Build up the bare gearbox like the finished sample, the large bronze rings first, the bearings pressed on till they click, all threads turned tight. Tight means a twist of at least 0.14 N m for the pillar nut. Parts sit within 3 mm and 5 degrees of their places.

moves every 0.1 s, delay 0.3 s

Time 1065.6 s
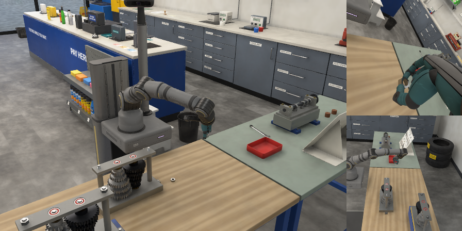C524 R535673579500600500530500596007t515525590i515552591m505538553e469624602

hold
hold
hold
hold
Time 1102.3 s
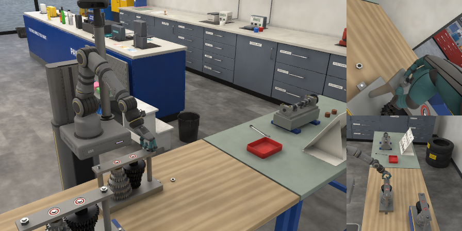C524 R473681563499600500577501436015t514520590i514559591m505536562e403595625

R501498499501439498500
R501498499501437498500
R500499499502437499500
R500500499501437500500
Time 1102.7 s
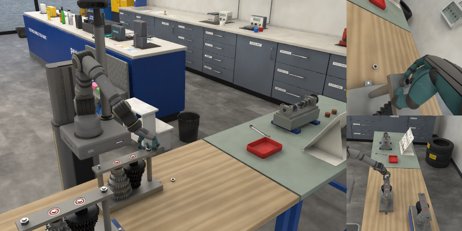C524 R473681563499600499599501490015t514520590i514559591m505536562e400597615

R499501499501438500500
R499501499501440500500
R499500499501449501500
R499500499500461501500
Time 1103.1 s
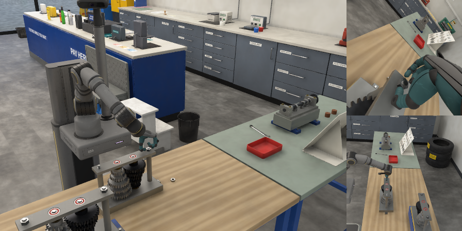C524 R474681563500600499578500563015t514520590i514559591m505536562e403606599

R499500500500477501500
hold
hold
hold
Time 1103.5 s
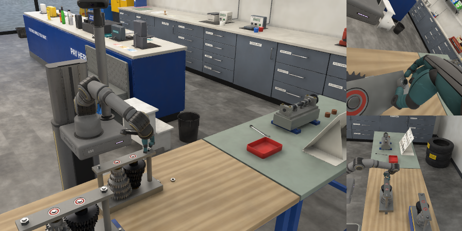C524 R474681562501600500528500596015t514520590i514559591m505536562e412619589

R500501500500497500500t500503500i500497500
R500502500500495500500t500505500i500495500
R500502500500495500500
Ri500495500
Rt500497500i501495500
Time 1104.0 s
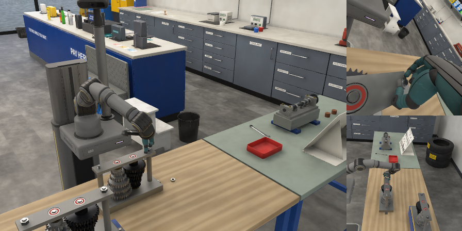C524 R473681562500600500523500597015t514520590i514559591m505536562e414621588

R500500500500502500500i500497500
R500500500500512500500t500500499i500499499
R500500499500525500500t500504498i500498498m500500498
R499500499500542500500t501506498i501496498m500500497
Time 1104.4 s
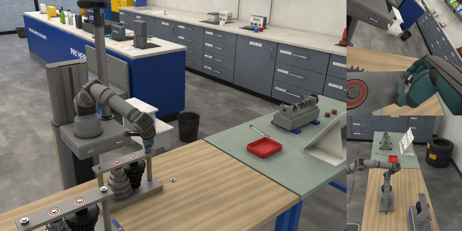C524 R474681562500600500519500598009t514523591i515554592m505536562e414622588

R499500500500554500500t501506498i501495498
R499499500500561500500t501505499i501494498m500500497
R499499500500562500500
R499499500500563500500m500500497
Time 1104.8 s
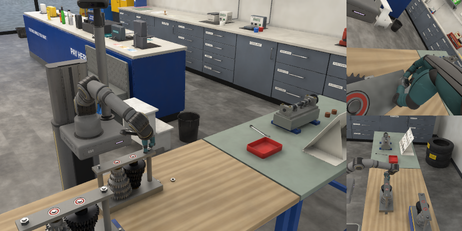C524 R474682562500600500544500590008t514524590i515552591m505536561e410617590

R498500500500563500500
R498500501500563500500
R497501501500562500500m501500497
R498501501499554500500
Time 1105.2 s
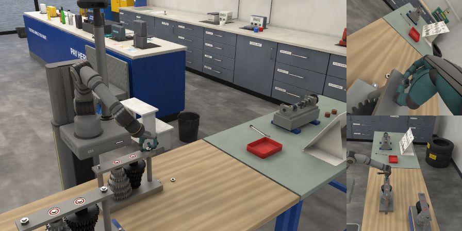C524 R474682562500600500594500535007t514524590i515552591m505536558e401604602

R498501501499544500500
R498501501500537500500m500501498
R498501501500535500500e513498522
R499501502500535500500
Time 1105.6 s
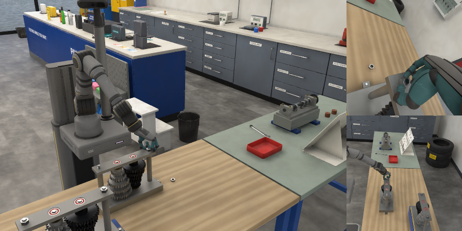C524 R473682562500600500592501461007t514525590i515553591m506536555e400596618

R499501502500536501500
R499501501499538501500m500501500
R498501501499545501500e524505512
R498501501499554501500
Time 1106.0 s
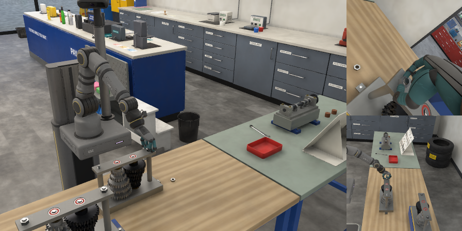C524 R473682562500600501566501425007t515525590i515553591m506537553e404595626

R499500501499561501500
R499500501499563502500
R499500501499563502500t499503499
R500501502499563501500
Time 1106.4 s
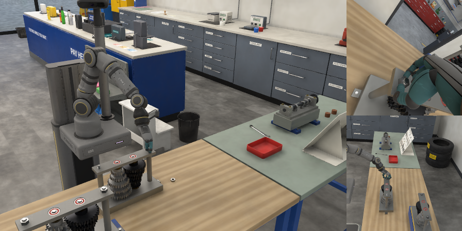C524 R473682562501600501517501402008t515525590i515554591m506538553e412597630

R500501502500563501500
R500501502500562500500
R500501502501554500500
R500501501500543500500i501495498
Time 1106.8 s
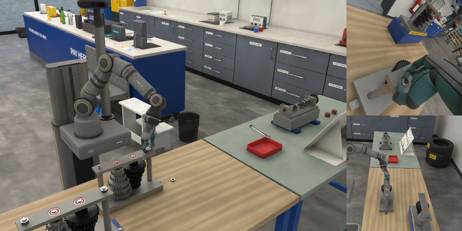C524 R473682562500600500442500418008t515525590i515552591m506538553e428605630

R500500501501526501500t500501499i500498499
R500499501t500499500i500501500
R500499501501503500500
R500498501500499500500t500498500i500502500
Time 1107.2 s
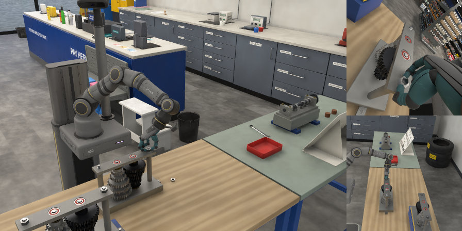C524 R473682562501600500404500474008t515525590i515552591m506538553e440618622

R500498500500490500500t500497500i500502500
R499498499500478500500t499496500i499504500
R499499499500463499500t500497500i499504500
R499499499500451499500m500500501
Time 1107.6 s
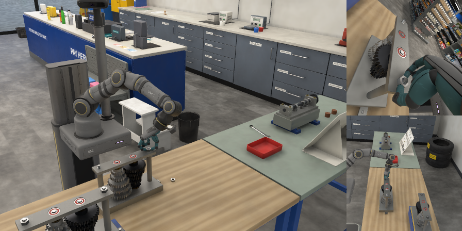C524 R473681563500600500401500484010t515523590i515554591m506538553e441620620

R499499500500444500500m500499504
R499499500499441500500m500500505
R499499500500441500500m500500505
R499500500500441500500m500500505
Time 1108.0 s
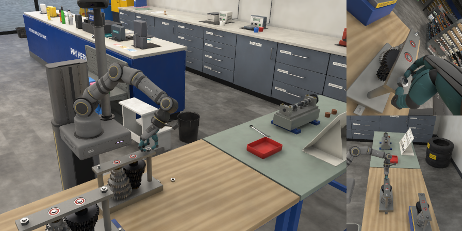C524 R473681563500600500415501447016t514520590i514558591m506538553e436612626

R499500499500441500500t499500500
R500500499500442499500m500499503
R500499499500446499500
R500500499501451499500m500499502
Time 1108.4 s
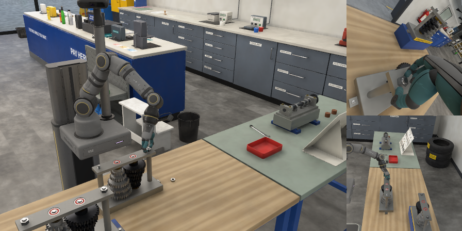C524 R473681563499600500473500404016t515520590i514559591m506538559e421601631

R500499499501456499500
R500499498500461499500
R500499497500469499500
R500499497500482499500
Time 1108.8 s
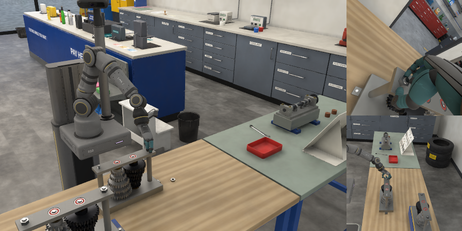C524 R473681563499600500540501408015t514520590i514559591m506537562e408596629

hold
hold
hold
hold
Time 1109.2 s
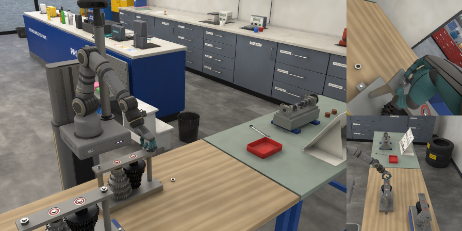C524 R473681562499600500573500431015t514520590i514559591m506536563e404595625

R500501499500499500500t501504500i501496500
R500502499t501505500i501495500
R501502499
Ri500495500
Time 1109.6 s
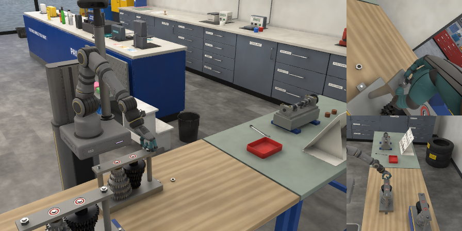C524 R473681562500600500574500433015t514520590i514559591m506536563e404595625

R500501500i499501500
Rt500499500i500500501
Rt500505497i501494497m500500498
R499501500500501500500t501512494i503486493m500500497
R499501500500505500500t502518491i504481489
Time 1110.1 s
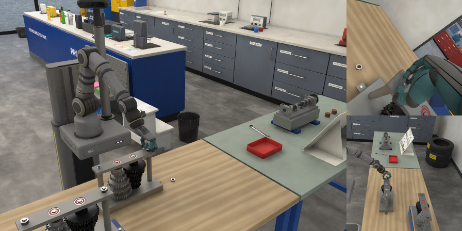C524 R474681562500600500574500433008t514524590i515554591m506536563e404595625

R499500500500511500500m500500497
R499501501501518500500t502518491i503481489m500500497
R499501500501524500500t503519490
R499501500500527500500m500500497
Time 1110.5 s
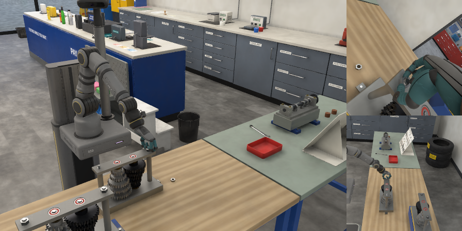C524 R474682562500600500573500432006t515526589i516553591m506536560e404595625

R498501499499528501500
R498501499499529500500
R497501499500529500500i504480488m500500498
R497501499500529500500
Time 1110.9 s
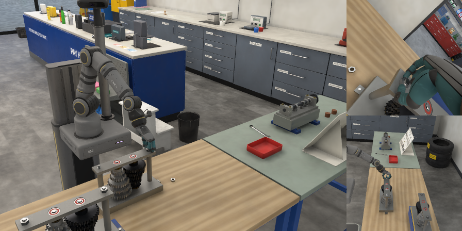C524 R474681562500600501553500416006t513526590i515553591m506536557e407595628

R497501500500528501500
R497501500500529501500m500501498
R497501500500529500500
R497501500500529500500
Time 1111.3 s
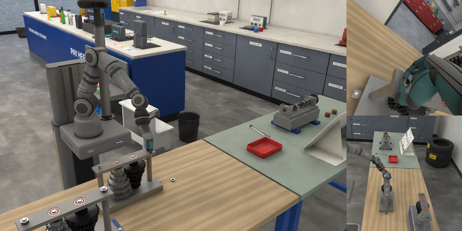C524 R474681562501600500522500402006t512526590i515553591m506536555e412597630

R496501500500528500500
R496501500500525501500
R495501500500520500500t510519489
R495501501500513500500
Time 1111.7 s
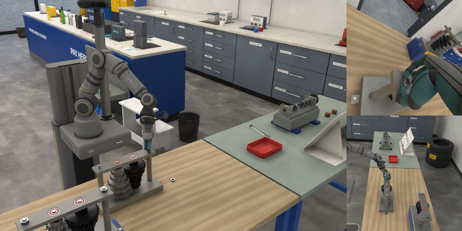C524 R474681562500600500488500401006t510526590i516553592m506537553e418599631

R494501501t507515492i502485491
R494500501t498505498i500495498
Rt492497500i501502500
R493498503t492496501i501503501
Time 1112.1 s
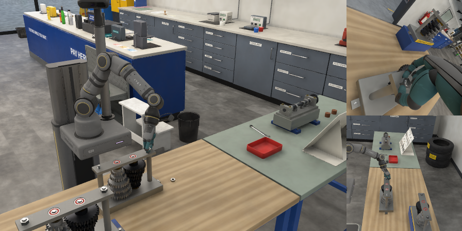C524 R475681562501600500464500407005t514527590i516553591m506537553e424602631

Rt494496500i500503500
Rt496497500i500502500
Rt499495500i500504499m500500501
R500499499t502496500i499504500m500499505
